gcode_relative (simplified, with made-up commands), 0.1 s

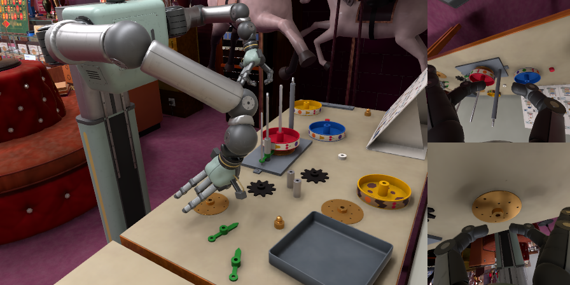R 511 -160 845, -49 10 -87, -32 -94 7, 33, tips 0 -26 129, 23 103 129, 0 25 131, -23 102 129. L 362 413 982, 42 -28 -86, 44 90 -7, 41, tips 0 30 129, 23 -103 129, 0 -29 130, -23 -103 129. Base. Camera 1003 -802 1385, -54 73 -43, 82 57 -6

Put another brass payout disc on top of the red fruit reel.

T1 G91 G1 X-3.5 Y1.0 Z-7.0 A-0.1 B0.1 C0.5 S33.1
T2 G91 G1 X0.0 Y0.0 Z0.0 A0.0 B0.0 C0.0 S41.2
